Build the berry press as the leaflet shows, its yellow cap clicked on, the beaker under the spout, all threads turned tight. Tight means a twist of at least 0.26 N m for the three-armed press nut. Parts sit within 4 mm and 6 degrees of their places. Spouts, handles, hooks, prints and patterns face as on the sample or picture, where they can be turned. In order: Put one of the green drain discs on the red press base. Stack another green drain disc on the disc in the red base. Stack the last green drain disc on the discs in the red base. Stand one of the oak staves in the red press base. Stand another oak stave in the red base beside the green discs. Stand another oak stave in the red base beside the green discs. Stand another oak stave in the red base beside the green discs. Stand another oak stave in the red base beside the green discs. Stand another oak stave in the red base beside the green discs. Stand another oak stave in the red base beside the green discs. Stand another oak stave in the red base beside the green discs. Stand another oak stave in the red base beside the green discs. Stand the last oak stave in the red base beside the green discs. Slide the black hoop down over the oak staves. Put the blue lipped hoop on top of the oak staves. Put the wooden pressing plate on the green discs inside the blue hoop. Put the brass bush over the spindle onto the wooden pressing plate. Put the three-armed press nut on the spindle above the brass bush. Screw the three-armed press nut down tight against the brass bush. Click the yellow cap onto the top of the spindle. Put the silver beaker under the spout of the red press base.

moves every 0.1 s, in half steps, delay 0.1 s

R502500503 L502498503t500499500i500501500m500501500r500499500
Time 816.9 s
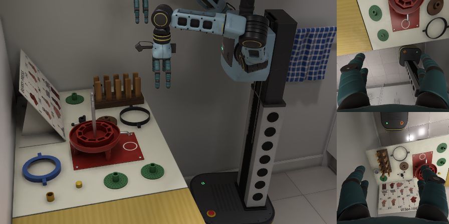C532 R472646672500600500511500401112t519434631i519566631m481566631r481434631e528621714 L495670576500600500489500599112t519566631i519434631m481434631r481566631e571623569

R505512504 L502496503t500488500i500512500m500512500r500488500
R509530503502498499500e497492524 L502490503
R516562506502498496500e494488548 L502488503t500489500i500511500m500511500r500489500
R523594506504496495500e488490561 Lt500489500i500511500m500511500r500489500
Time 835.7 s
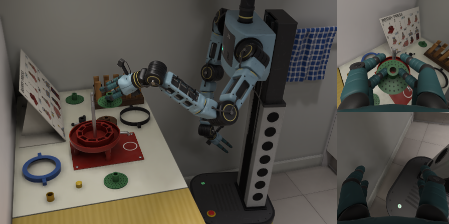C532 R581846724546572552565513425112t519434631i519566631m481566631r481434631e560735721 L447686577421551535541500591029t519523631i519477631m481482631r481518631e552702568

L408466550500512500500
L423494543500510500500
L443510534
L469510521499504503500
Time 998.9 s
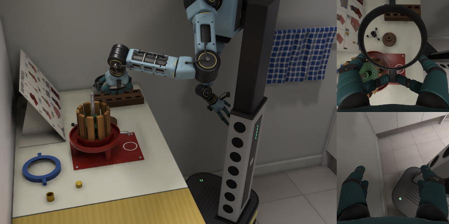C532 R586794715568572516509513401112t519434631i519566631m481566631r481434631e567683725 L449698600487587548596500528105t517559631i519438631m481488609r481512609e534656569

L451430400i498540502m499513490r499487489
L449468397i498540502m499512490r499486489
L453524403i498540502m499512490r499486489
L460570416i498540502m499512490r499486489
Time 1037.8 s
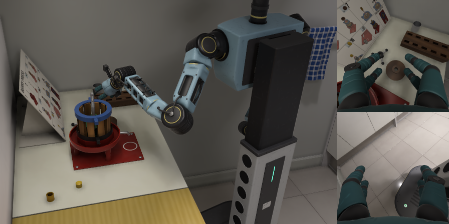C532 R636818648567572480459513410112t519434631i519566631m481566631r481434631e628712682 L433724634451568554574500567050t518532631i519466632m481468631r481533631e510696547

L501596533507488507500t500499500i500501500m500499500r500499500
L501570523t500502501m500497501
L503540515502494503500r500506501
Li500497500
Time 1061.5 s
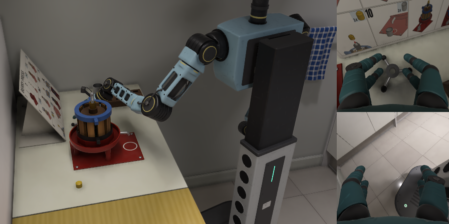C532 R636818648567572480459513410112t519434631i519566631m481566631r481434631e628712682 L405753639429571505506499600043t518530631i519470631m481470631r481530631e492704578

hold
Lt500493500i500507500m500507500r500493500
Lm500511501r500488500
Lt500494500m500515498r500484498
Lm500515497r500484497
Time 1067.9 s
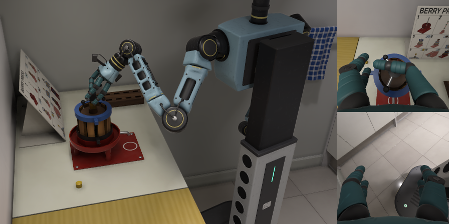C532 R636818647567572480459513410112t519434631i519566631m481566631r481434631e628712682 L429692585431570481473500596019t518475604i519441631m481440632r481539633e508701553

Li500494499m500493498
Li500494499m500494499
L501498509i500494498m500495499
L504482509
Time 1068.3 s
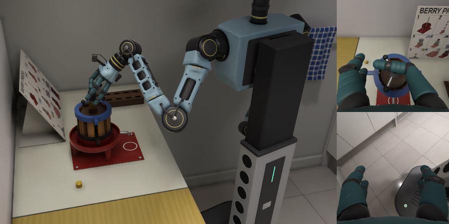C532 R636818647567572480459513410112t519434631i519566631m481566631r481434631e628712682 L429692585431570481474500596026t518475604i519433630m481432630r481539632e508701553

L504466509499502498500i500497499
L497458502502510492500r500520497
L486464490503520483500r500505499
L476476480505528475500r500495500e460476498
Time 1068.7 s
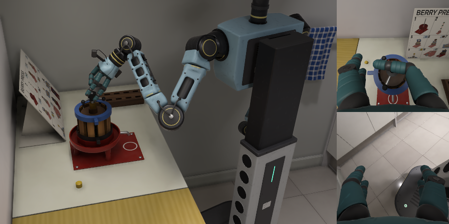C532 R636818648567572480459513410112t519434631i519566631m481566631r481434631e628712682 L429688586432571482475500597030t518475604i519429629m481430630r481556630e505700554

L468488474506534469500r500492501e462460480
L463496474504536466500r500493501e464444462
L461502475502538464500m500499499e466432453
L464502479501538466500r500497500e467424452
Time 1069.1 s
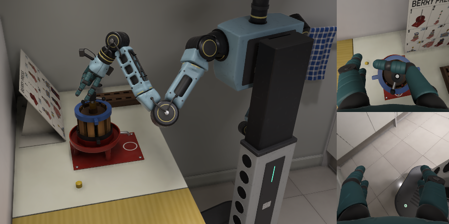C532 R636818648567572480459513410112t519434631i519566631m481566631r481434631e628712682 L423686582444583496494501600030t518475604i519429629m481430630r481551631e499695553

L463502482499536467500e467420459
L466502482499534470500r500499500e467420467
L467502484500532471500e468428478
L475502488499526477500e472444488
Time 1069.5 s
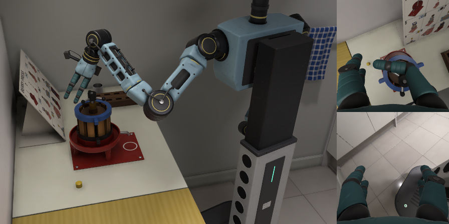C532 R636818648567572480459513410112t519434631i519566631m481566631r481434631e628712682 L417687580460592505514501599030t518475604i519429629m481429629r481549631e493683546

L483502492499518484500
L492500496499510491500
hold
hold
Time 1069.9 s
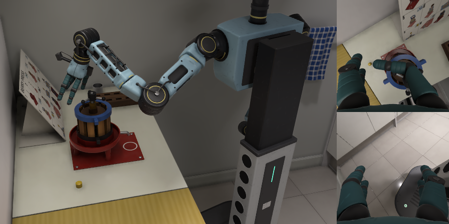C532 R636818648567572480459513410112t519434631i519566631m481566631r481434631e628712682 L414688578470595508524500597030t518475604i519429629m481429629r481549631e489676544

hold
hold
L502516496
L504534492
L505546489
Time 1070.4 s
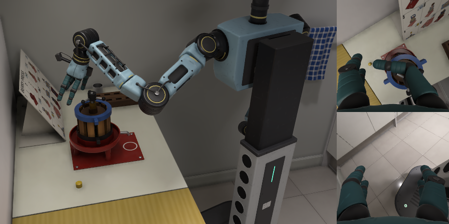C532 R636818648567572480459513410112t519434631i519566631m481566631r481434631e628712682 L414689578470595508524500597030t518475604i519429629m481429629r481549631e489675544

L506546491498500501500
L508534504
L514522520
L523510533
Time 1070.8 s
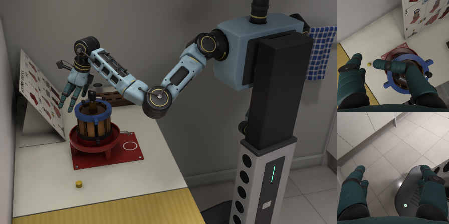C532 R636818648567572480459513410112t519434631i519566631m481566631r481434631e628712682 L415696577470595507524500597030t518475604i519429629m481429629r481549631e492678544

L535504541
L548500535
L557500524e525514490
L564500505r500502500
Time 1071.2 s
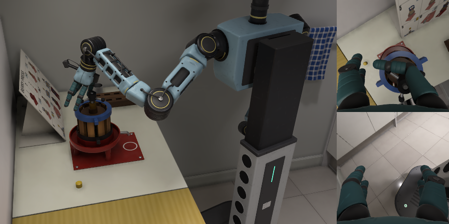C532 R636818648567572480459513410112t519434631i519566631m481566631r481434631e628712682 L420697583469595507524501597030t518475604i519429629m481429629r481547631e494680544

L564500488r500504499
L559500469r500506499
L549500455r500506499
L532500444r500504500
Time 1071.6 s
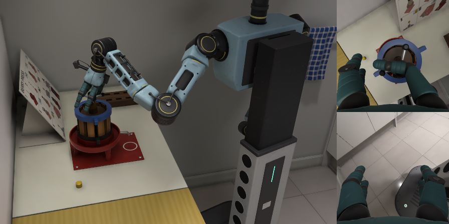C532 R636818648567572480459513410112t519434631i519566631m481566631r481434631e628712682 L429697581469595507524501597030t518475604i519429629m481429629r481551630e500684541

L515500437r500499501
L496500437r500494502
L478500443r500487502
L460500452r500486501e487482495
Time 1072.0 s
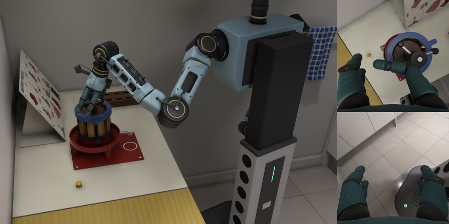C532 R636818648567572480459513410112t519434631i519566631m481566631r481434631e628712682 L431697573469595507524500597030t518475604i519429629m481429629r481555631e506686540

L449500464r500488501
L441498485
L439498503
L443498522
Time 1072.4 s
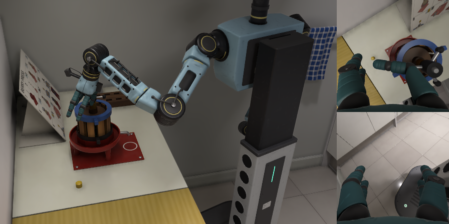C532 R636818648567572480459513410112t519434631i519566631m481566631r481434631e628712682 L424698567470595507524500597030t518475604i519429629m481429629r481545632e503683540

L453500537
L467500551
L482498558
L500498563
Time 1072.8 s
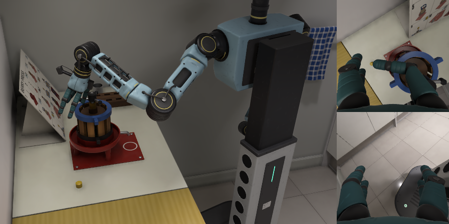C532 R636818648567572480459513410112t519434631i519566631m481566631r481434631e628712682 L416698571470595507524500597030t518475604i519429629m481429629r481542632e495680542

L517500561
L536500553e504504499
L551500543e517510493
L561500526e529514490
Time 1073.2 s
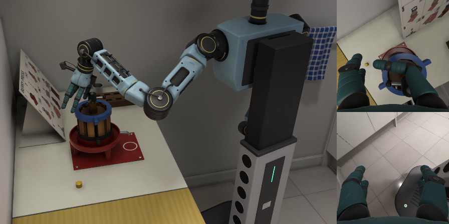C532 R636818648567572480459513410112t519434631i519566631m481566631r481434631e628712682 L417698581469595507524501597030t518475604i519429629m481429629r481538632e493680544

L566500508
L564500488
L560500471
L549500455
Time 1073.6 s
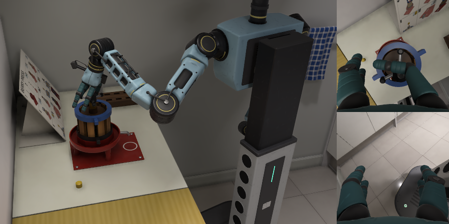C532 R636818648567572480459513410112t519434631i519566631m481566631r481434631e628712682 L427698583469595507524501597030t518475604i519429629m481429629r481541632e498682542

L534500443
L515500437
L497500435
L477500441
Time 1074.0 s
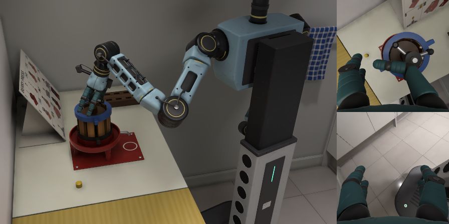C532 R636818648567572480459513410112t519434631i519566631m481566631r481434631e628712682 L431698574469595507524500597030t518475604i519429629m481429629r481545632e506686540

L462500451
L449498467e472478498
L443498483
L441498502
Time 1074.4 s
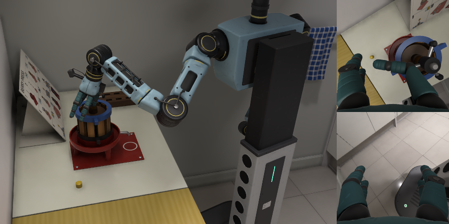C532 R636818648567572480459513410112t519434631i519566631m481566631r481434631e628712682 L425699567470595507524500597030t518475604i519429629m481429629r481545632e505684540

L443498519
L453498537
L464498551
L483498560
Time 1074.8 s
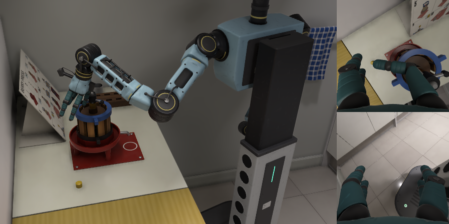C532 R636818648567572480459513410112t519434631i519566631m481566631r481434631e628712682 L416699570470595507524500597030t518475604i519429629m481429629r481543632e497680541

L500500563
L517500561
L534500554e504502499
L550500541
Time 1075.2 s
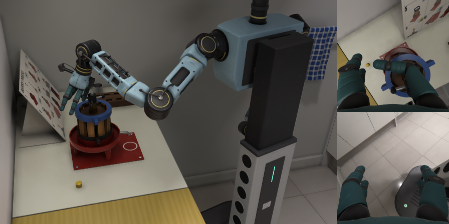C532 R636818648567572480459513410112t519434631i519566631m481566631r481434631e628712682 L415699578470595507524501597030t518475604i519429629m481429629r481539632e494679543

L560500527
L566500508
L565500489
L560500471
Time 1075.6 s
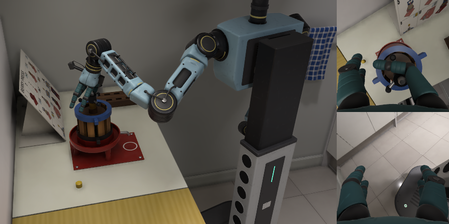C532 R636818648567572480459513410112t519434631i519566631m481566631r481434631e628712682 L424699583469595507524501597030t518475604i519429629m481429629r481539632e497681542

L549500455
L534500443
L517500435
L496500437e518496488
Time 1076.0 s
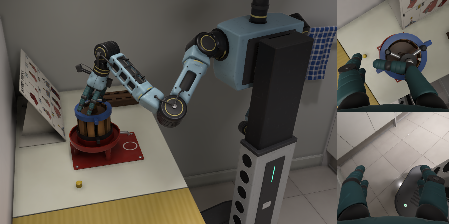C532 R636818648567572480459513410112t519434631i519566631m481566631r481434631e628712682 L431699578469595507524500597030t518475604i519429629m481429629r481544632e505685540

L479500441
L463498453
L449498464
L442500482
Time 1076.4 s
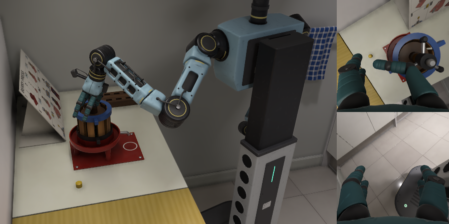C532 R636818648567572480459513410112t519434631i519566631m481566631r481434631e628712682 L429700569470595507524500597030t518475604i519429629m481429629r481545632e506684539

L440500500
L443502519
L450500534
L467500540
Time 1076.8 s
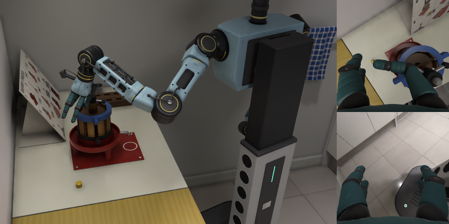C532 R636818648567572480459513410112t519434631i519566631m481566631r481434631e628712682 L418700568470595507524500597030t518475604i519429629m481429629r481544632e500681540

L481500540
L492500527
hold
hold
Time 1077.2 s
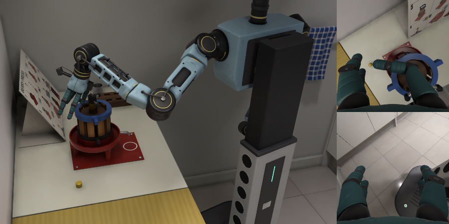C532 R636818648567572480459513410112t519434631i519566631m481566631r481434631e628712682 L415700573470595507524501597030t518475604i519429629m481429629r481541632e495680542

hold
hold
L502498503
L501500509502498499500
L501500512
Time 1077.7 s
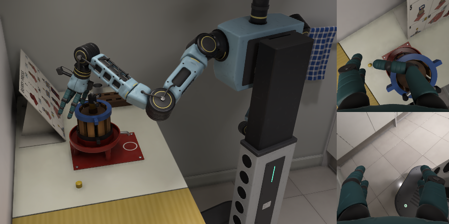C532 R636818648567572480459513410112t519434631i519566631m481566631r481434631e628712682 L415700574470595507524501597030t518475604i519429629m481429629r481540632e495680542

L501500516
L501500516
L504500517
L504500517e499494498
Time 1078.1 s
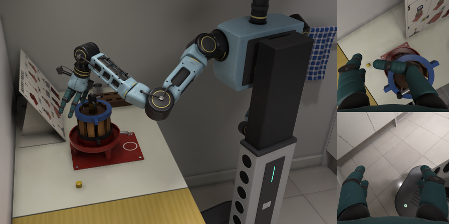C532 R636818648567572480459513410112t519434631i519566631m481566631r481434631e628712682 L414700576470595508524500597030t518475604i519429629m481429629r481539632e494679543

L507500517
L507500517
L510500518
L511500517
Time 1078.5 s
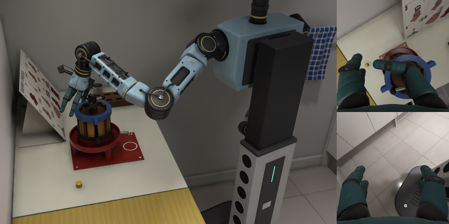C532 R636818648567572480459513410112t519434631i519566631m481566631r481434631e628712682 L415700578470595508524500597030t518475604i519429629m481429629r481539632e494679543

L510500515
L512500514
L513498513
L516500513
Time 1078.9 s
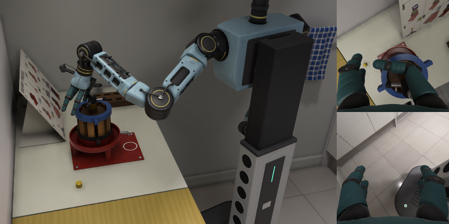C532 R636818648567572480459513410112t519434631i519566631m481566631r481434631e628712682 L416701581470595508523500597030t518475604i519429629m481429629r481537632e494679543

L518500512
L520500511
L521500510
L524500510
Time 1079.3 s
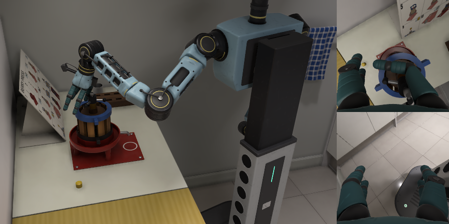C532 R636818648567572480459513410112t519434631i519566631m481566631r481434631e628712682 L417700582470595508523499597030t518475604i519429629m481429629r481533632e494680543

L527500508
L529500507
L504498499500502500500
hold
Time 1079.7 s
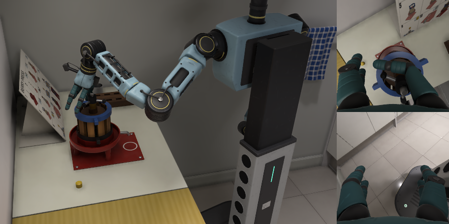C532 R635818648567571480459513410112t519434631i519566631m481566631r481434631e628712682 L419700584470595508522499598030t518475604i519429629m481429629r481531632e495680543

hold
hold
hold
hold
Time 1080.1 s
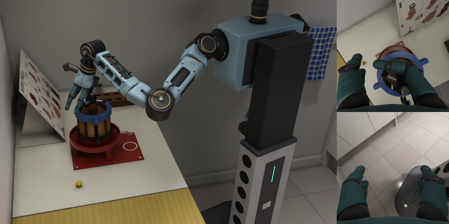C532 R636818648567572480459513410112t519434631i519566631m481566631r481434631e628712682 L419700583470595508522499597030t518475604i519429629m481429629r481534632e495680543

L504500502498502501500
L509500506
L513502508
L517502510
L520502511
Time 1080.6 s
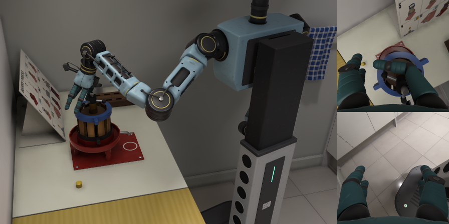C532 R636818648567572480459513410112t519434631i519566631m481566631r481434631e628712682 L419700583469595508523499597030t518475604i519429629m481429629r481533632e495680543

L522502511
L506496501500500500500
L505498497500502500500
hold
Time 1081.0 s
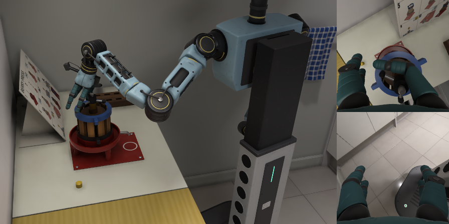C532 R635818648567572480459513410112t519434631i519566631m481566631r481434631e628712682 L419700584469595508522499597030t518475604i519429629m481429629r481528631e495681543

hold
hold
hold
L500500486497502499500t500510510i500510502m500510502r500495499
L494494473t500543526i500517502m500517502
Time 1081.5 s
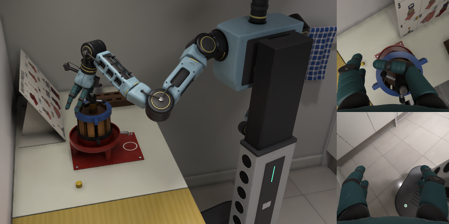C532 R636818648567572480459513410112t519434631i519566631m481566631r481434631e628712682 L419700584470595508523499597030t518475604i519429629m481429629r481531632e495681543

L488470465t500549525m500516502
L485438464i500513500m500513500r500499499
L490402468501502502500i500512500m500512500r500499499
L499386470502506503500i500512500m500512500r500501500e472456498
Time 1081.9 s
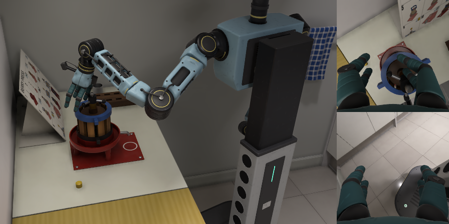C532 R636818648567572480459513410112t519434631i519566631m481566631r481434631e628712682 L417697580470595507523500597059t518520630i519446631m481446631r481529631e494679543

L507412454503516512500i500512500m500512500e506474481
L513460431505526521500i500512500m500512500e546506471
L515520412506532527500i500512500m500512500e582544471
L516564402509532528500i500512500m500512500
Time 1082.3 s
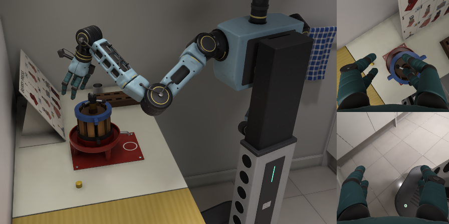C532 R636818648567572480459513410112t519434631i519566631m481566631r481434631e628712682 L417684575468594510528499596052t518526631i519458631m481458631r481530631e493675542

L515596405509530528500i500508500m500508500r500499500
L514612413510528525500t500492498i500511498m500511498r500485497
L513624423509526523500t501500500i500504500m500504500r500496500
L513628431509526520500t500494499i500512498m500512498r500489498
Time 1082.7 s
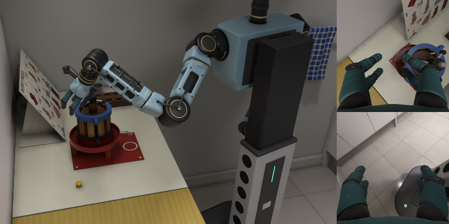C532 R636818647567572480459513410112t519434631i519566631m481566631r481434631e628712682 L418695559456587523546499589037t518524631i519471631m481471631r481528631e508686539

L514632435510524518500t500504501i500501501m500501501r500503501
L512634436510522518500
L512636439510520515500i500496501
L510636440508520516500
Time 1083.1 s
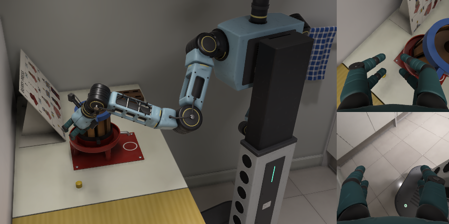C532 R636818648567572480459513410112t519434631i519566631m481566631r481434631e628712682 L419713549452581534557500582030t519523631i519477630m481477630r481522630e518694542

L509630443508520516500
L510620447507518514500m500499500
L510596457505514511500
L507568468503510508500
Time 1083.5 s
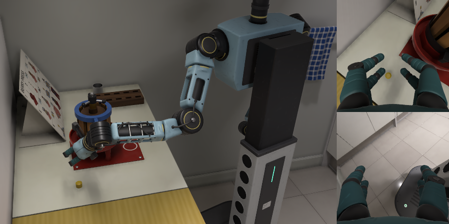C532 R636818648567572480459513410112t519434631i519566631m481566631r481434631e628712682 L420736539450574545567500575035t519526631i519474631m481475631r481525631e518698546

L505538482
hold
hold
L503500501500500500500
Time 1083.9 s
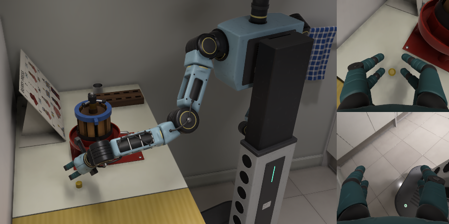C532 R636818648567572480459513410112t519434631i519566631m481566631r481434631e628712682 L421745535449571549570501572035t519526631i519474631m481474631r481525631e515698547

hold
hold
L498512501
L496526501503498501500
L496542501
